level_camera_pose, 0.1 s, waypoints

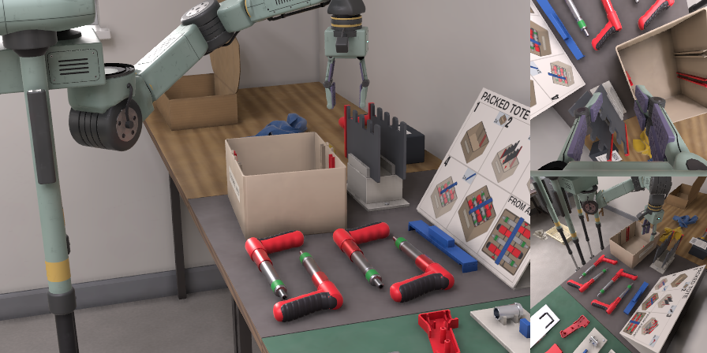R 156 431 1790, 0 100 0, -98 0 21, 52. Base. Camera 695, -1 32 95, 100 4 0
R539608697500600500402500521052 B500500500

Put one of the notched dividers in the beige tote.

R547611719500600501401500486036
